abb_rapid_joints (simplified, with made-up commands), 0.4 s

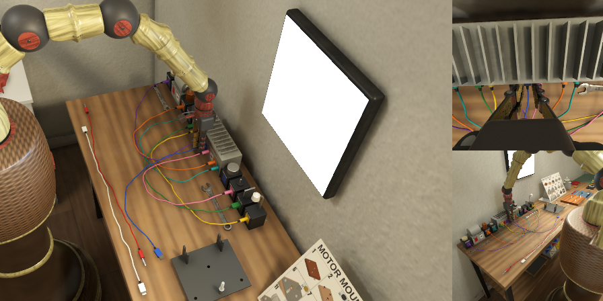R joints 2 55 23 65 0 36 -3, 728 -27 54, 0 0 -100, 1 -100 0, 19. Torso joints 397. Base. Camera 199 -1050 1290, 37 57 -73, 90 -42 12
MoveAbsJ [2.3,54.8,23.3,65.1,0.1,36.4,-2.8], v10, fine, tool0;
g_MoveTo 18.9;
Set_torso [397.5];
Set_base [0.0,0.0,0.0];

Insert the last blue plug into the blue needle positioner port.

MoveAbsJ [2.5,52.0,23.8,67.3,0.1,36.5,-3.0], v50, fine, tool0;
g_MoveTo 45.9;
Set_base [-0.2,0.0,0.0];
